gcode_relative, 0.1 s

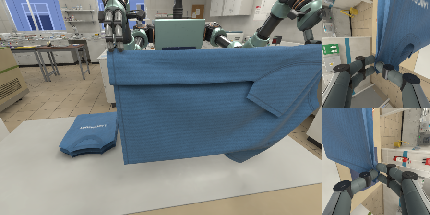R 757 -321 1350, 78 0 -63, 63 0 78, 0, tips 0 -6 142, 12 8 145, -12 8 145. L 759 300 1350, 78 0 -62, -62 1 -78, 0, tips 0 8 143, 12 -10 145, -12 -9 146. Base. Camera 1187 -268 1412, -87 12 -48, 14 99 -1

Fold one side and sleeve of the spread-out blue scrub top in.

T1 G91 G1 X-6.2 Y-0.2 Z-6.5 A0.0 B0.5 C0.0 S0.0
T2 G91 G1 X-5.8 Y-0.2 Z-6.2 A0.0 B0.4 C0.0 S0.0
